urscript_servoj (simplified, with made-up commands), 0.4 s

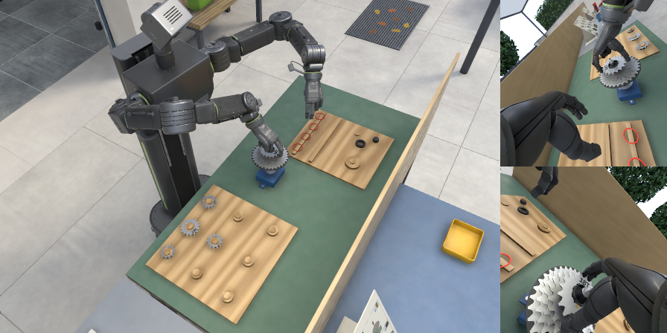R joints 121 0 -114 110 -108 67 -71, 439 97 162, 3 -2 -100, 99 12 2, 73, tips 13 -4 105, 20 81 105, 5 82 105, -9 35 51, -18 33 46. L joints 97 82 -85 115 105 -64 -16, 453 297 212, 0 0 -100, -67 75 0, 49, tips 12 -8 104, 20 -70 105, 5 -70 105, -8 -34 55, -18 -33 50. Torso joints 716. Base. Camera 1067 -626 1259, -45 44 -78, 74 67 -4
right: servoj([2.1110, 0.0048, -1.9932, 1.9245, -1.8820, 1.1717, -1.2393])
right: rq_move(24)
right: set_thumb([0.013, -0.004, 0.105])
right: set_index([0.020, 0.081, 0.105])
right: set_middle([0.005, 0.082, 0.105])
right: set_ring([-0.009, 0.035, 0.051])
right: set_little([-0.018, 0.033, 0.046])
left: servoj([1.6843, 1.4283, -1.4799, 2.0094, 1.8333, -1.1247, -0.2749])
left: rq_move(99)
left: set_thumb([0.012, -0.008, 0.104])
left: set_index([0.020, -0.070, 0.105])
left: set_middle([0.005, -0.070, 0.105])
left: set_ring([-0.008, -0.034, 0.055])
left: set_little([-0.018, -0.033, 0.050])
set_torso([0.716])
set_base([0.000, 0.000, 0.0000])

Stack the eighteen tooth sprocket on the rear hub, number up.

right: servoj([2.0996, -0.0007, -2.0031, 1.9236, -1.8964, 1.1683, -1.2274])
right: rq_move(71)
right: set_thumb([0.012, 0.001, 0.105])
right: set_index([0.020, 0.079, 0.105])
right: set_middle([0.005, 0.080, 0.105])
left: rq_move(98)
left: set_thumb([0.012, -0.007, 0.104])
left: set_middle([0.005, -0.069, 0.105])
left: set_little([-0.017, -0.033, 0.050])
set_base([0.000, 0.000, -0.0001])
